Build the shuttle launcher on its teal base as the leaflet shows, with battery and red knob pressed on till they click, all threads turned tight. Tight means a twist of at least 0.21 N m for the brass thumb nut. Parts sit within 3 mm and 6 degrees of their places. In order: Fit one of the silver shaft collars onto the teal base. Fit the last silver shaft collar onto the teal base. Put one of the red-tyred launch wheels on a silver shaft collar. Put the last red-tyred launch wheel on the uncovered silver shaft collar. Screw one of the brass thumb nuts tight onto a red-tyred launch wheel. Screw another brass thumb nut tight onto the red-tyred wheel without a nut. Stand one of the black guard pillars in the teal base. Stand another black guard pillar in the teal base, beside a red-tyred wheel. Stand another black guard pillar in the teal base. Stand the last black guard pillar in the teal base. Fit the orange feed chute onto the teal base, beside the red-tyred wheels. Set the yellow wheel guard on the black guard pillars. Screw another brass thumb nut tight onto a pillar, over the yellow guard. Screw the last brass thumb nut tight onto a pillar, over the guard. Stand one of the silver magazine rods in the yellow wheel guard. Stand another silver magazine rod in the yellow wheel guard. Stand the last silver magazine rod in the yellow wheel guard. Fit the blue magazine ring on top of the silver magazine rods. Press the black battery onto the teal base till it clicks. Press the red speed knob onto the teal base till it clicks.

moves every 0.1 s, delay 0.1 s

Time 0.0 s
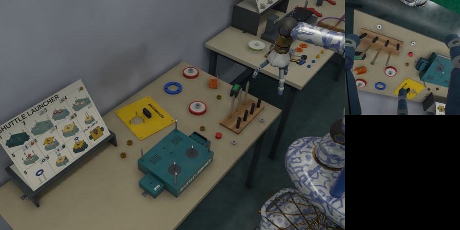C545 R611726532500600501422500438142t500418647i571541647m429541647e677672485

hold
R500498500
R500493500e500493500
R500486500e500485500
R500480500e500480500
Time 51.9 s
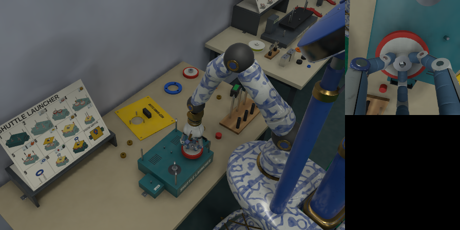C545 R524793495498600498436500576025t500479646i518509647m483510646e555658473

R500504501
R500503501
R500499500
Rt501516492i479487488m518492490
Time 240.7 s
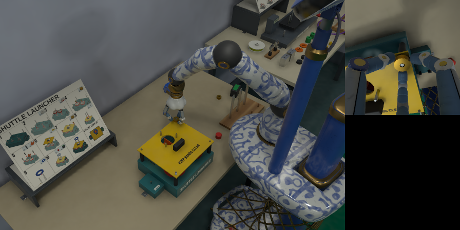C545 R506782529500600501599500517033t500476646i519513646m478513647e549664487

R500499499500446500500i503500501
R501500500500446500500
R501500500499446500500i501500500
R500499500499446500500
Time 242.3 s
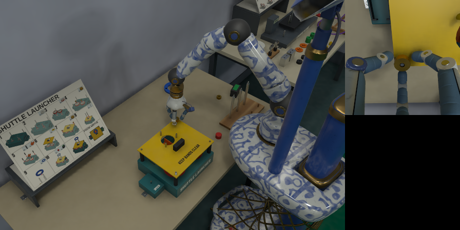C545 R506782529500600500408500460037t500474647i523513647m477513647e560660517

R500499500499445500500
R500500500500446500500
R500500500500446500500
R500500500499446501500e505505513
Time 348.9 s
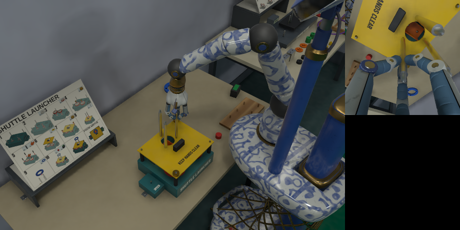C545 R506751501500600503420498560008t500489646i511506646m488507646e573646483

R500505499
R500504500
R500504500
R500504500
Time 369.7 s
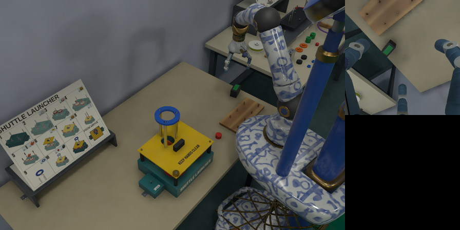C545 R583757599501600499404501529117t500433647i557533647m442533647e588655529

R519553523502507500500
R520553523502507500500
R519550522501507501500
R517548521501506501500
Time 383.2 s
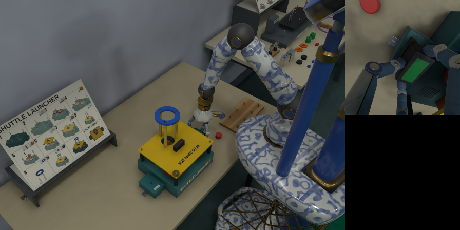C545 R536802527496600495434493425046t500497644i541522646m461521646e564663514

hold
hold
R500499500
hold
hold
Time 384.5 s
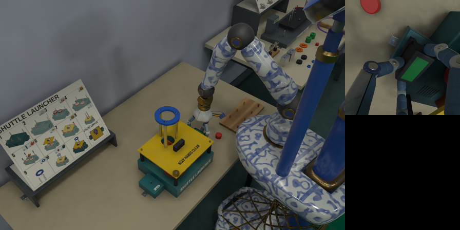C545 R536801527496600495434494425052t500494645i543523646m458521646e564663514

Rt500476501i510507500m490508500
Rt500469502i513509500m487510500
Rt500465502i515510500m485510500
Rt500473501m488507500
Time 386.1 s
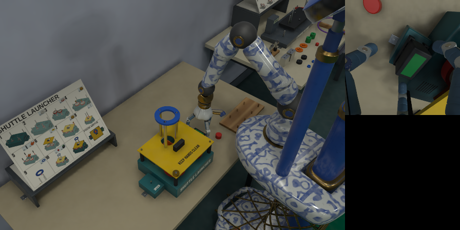C545 R536797527496600495434494425101t500446647i553531647m449530647e566660512

R500496499i496497500
Ri496498500
hold
hold
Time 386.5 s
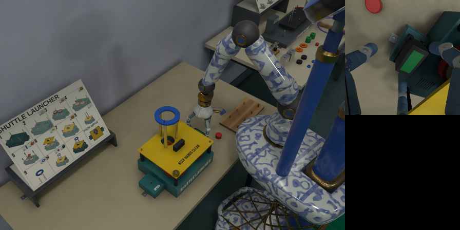C545 R536795527496600495434494425094t500446647i548528646m452528647e567659511

R507498502502500500500t500502500i496498500m504498500
R515496505504501500500t500507500i492495500m509495500
R524497509506502500500t500510500i490494500m510494500
R531499512507503500500t500510500i490494500m510494500
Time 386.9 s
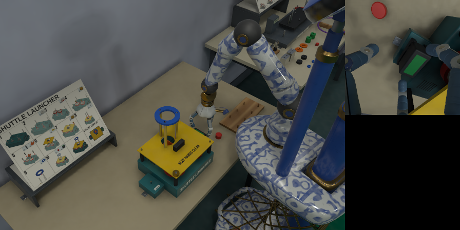C545 R541794528496600499434497425084t500450647i543525647m457525647e568657510

R527500513507503500500t500511500i490494500m510494500
R521502514506503500500t500503500i496498500m504498500
R518510510506503500500t500510498i487493497m513493497
R519520505507502500500t500504500i497498500m502499500
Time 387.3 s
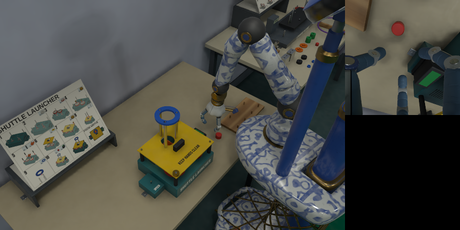C545 R552795534495600509430503428063t500460647i534519647m467519647e572655510

R520525502508502500500t500508498i491495498m509495498
R518525500507503500500t500500501i503502501m497501501
R512521499505502500500
R505514500
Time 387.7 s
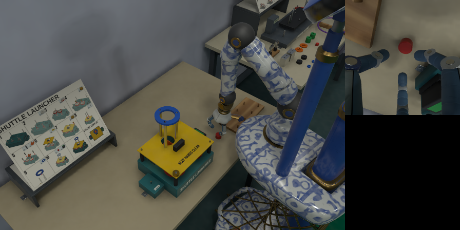C545 R560806535496598519428510432050t500466646i528516646m472516646e564662514

R501507500t500499500i502501501
hold
hold
hold
R500505500500500501500t500505500i496497500m504498500
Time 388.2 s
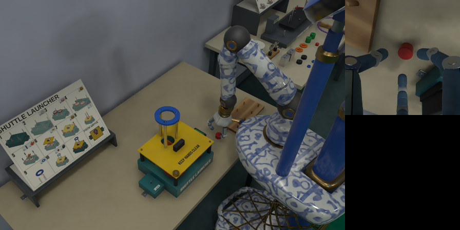C545 R560809535496598520428511432055t500464647i531518647m469517646e561666516

R500512499
R500516500t500505500i495497500e493516513
R499517500t500505500i495497500m504498500e493517513
R500513500t500505500i495497500m504498500
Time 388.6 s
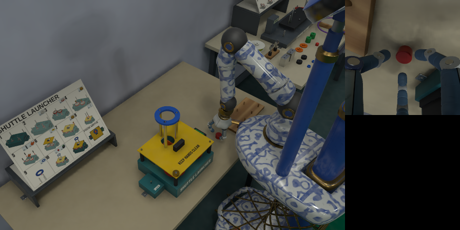C545 R560813535495598520427510432047t500469647i527516647m473516646e559671519

R500508500t500505500i495497500
R500504500t500505500i495497500m504498500
Rt500505500i495497500m503498500
Rt500505500i495497500m503498500
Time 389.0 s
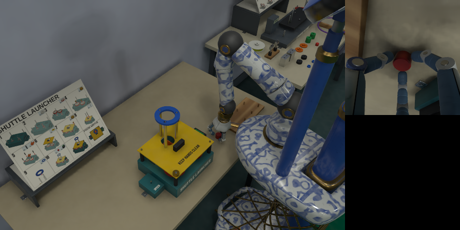C545 R560818535495598520427510432034t500476647i521512647m477513646e557675522

Rt500505500i495497500m504498501
Rt500501500i499500500m501499501
Rt500506497i492495496m507496497
Rt500512494i484491491m515491492
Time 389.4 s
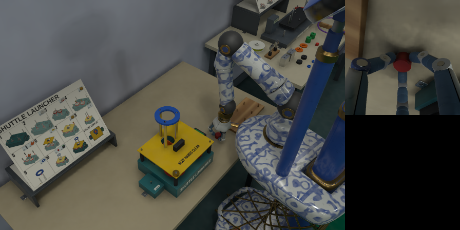C545 R560818535495598520427510432030t500478647i519511648m478512647e557675522

Rt500517492i479487487m520488488
Rt500513494i482490490m516491491
Rt500510496i486492493m513493494
hold
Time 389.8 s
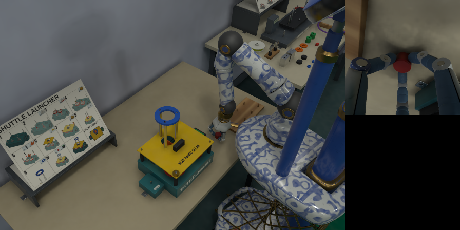C545 R560818535495598520427510432027t500479646i518510646m480512646e557675522

hold
R500491500m513492494
R500479499500501500500
R500466499500504500500
R500455500499506500500t500512495i485492492m514492493
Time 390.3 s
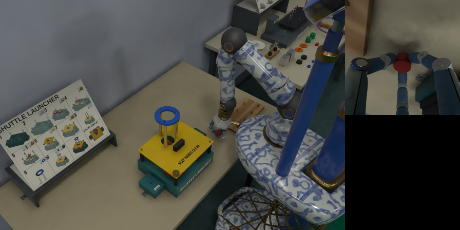C545 R560811535495598520426510433027t500479646i518510646m480512646e559671519

R500447501499507500500t500513494i483491491m516491492
R500443500500508500500t500515493i481490489m518490490
R497443493499509499500i480490489m519489490
R493447485499509499500e535474441
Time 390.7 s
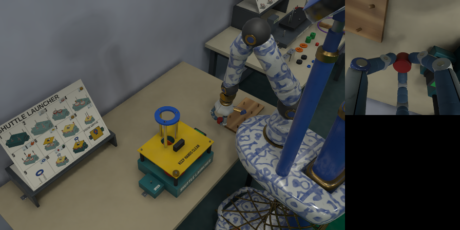C545 R560787535497598520419509442026t500480646i518510646m480512646e573651501

R488455473499510499500e537481452
R486466462500511499500
R482479454500510499500
R480490447500509499500
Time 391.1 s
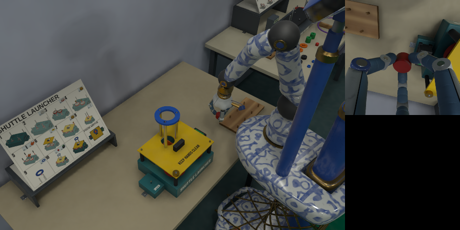C545 R555769521499598518411508455026t500480646i517510646m480512646e590642480

R479496445500508499500
R478499444499508499500
R475500446499508500500
R472500448499508500500e490512469
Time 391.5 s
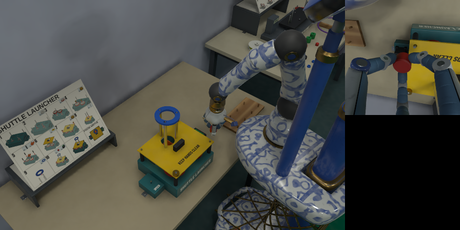C545 R545768497503598518406509466026t500480646i517510646m480512646e592643468

R467500450499509500500e486516467
R461500454499509500500e481519470
R455501461499509500500e476523474
R450501466499509500500e472526477
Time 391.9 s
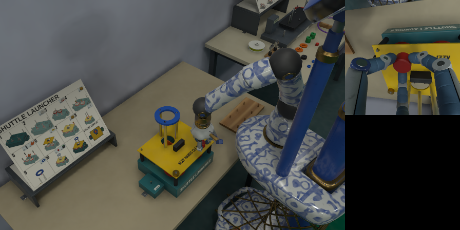C545 R530768475506598518403510480026t500480646i517510646m480512646e586650453

R447501473499508500500e468529482
R444501478499508500500e465532487
R442501482499508501500e463535493
R442502485499508501500e462537498
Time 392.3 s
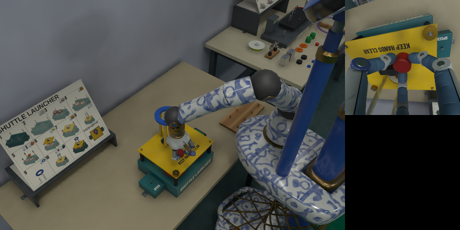C545 R506767464509598517401511493026t500480646i517510646m480512646e572663445

R442505486499508501500e460542502
R446510487499508501500
R457523490500508501500
R470536494500509501500
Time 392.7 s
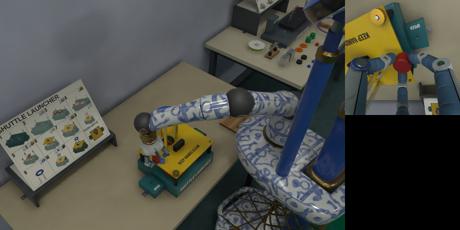C545 R482770458511598515401511505026t500480646i517510646m480512646e555681445

R484546497499508500500
R494551499500507500500
R498546500500506501500
R499537500500504501500
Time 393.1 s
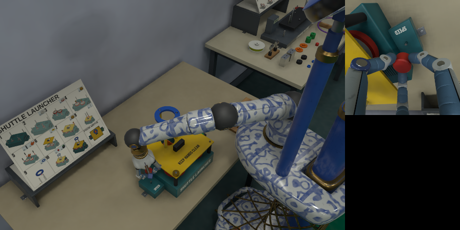C545 R476790457514598515402512517026t500480646i517510646m480512646e544700449

R500526501500503501500
R500517500t500513494i482492491m516489491
R501508500t500511495i484493493m514491493
Rt500510496i486494494m513492494
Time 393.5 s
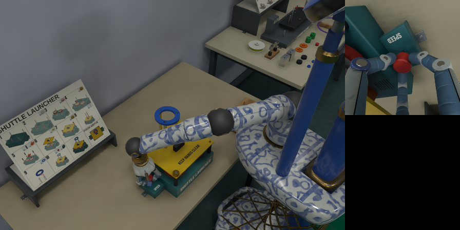C545 R476801457514598514403511521026t500480646i517510646m480511646e542708449

R500500500
Ri486493493
hold
R502501501e503500496
R503502502499500501500
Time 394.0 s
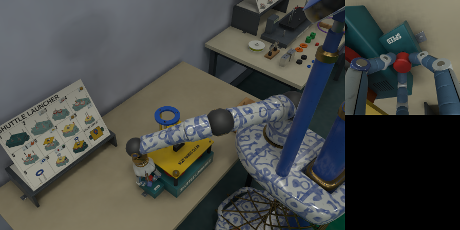C545 R476801457514598514403511521027t500480646i517510646m480511646e542708449

R503502502
R503502502499500501500
R503504502
R501505501
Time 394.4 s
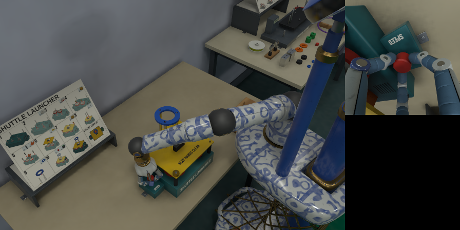C545 R477802458512598512403510520027t500480646i517510646m480511646e543706448

R500505500
R500505500
R501505500
R500504500
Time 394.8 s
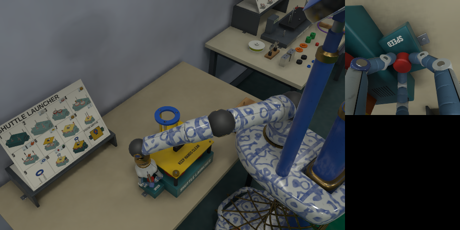C545 R478805458512598513403510520027t500480646i517510646m480511646e543707448

R500504500
R500505500
R500505500
R500504500
